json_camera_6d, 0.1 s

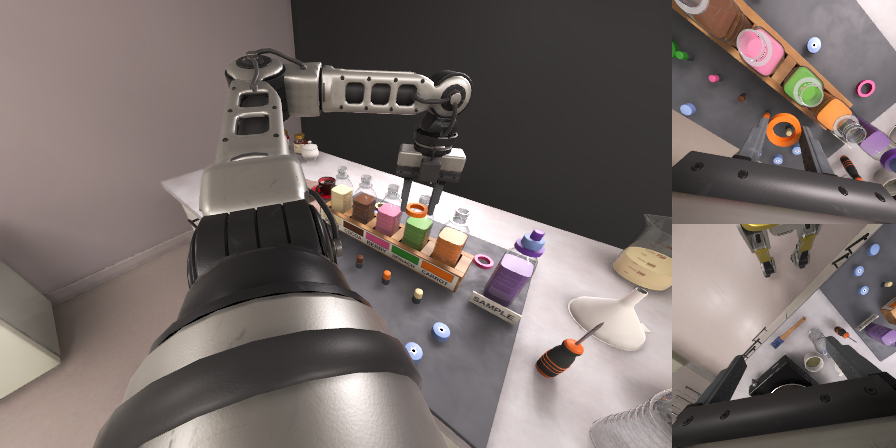R 308 110 -8, 0 80 60, -28 -58 77, 110. L 171 -37 491, -1 80 60, 96 16 -21, 43. Base. Head 74 37. Camera 464, 0 -80 -60
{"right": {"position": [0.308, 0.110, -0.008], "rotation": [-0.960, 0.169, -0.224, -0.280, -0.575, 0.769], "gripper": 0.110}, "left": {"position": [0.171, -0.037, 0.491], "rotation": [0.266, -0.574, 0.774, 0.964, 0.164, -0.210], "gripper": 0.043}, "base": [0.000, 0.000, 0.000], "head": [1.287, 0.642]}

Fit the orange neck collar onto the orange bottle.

{"right": {"position": [0.308, 0.110, -0.008], "rotation": [-0.960, 0.168, -0.224, -0.280, -0.576, 0.768], "gripper": 0.110}, "left": {"position": [0.206, -0.052, 0.476], "rotation": [0.246, -0.579, 0.778, 0.969, 0.149, -0.196], "gripper": 0.033}, "base": [0.000, 0.000, 0.000], "head": [1.285, 0.642]}
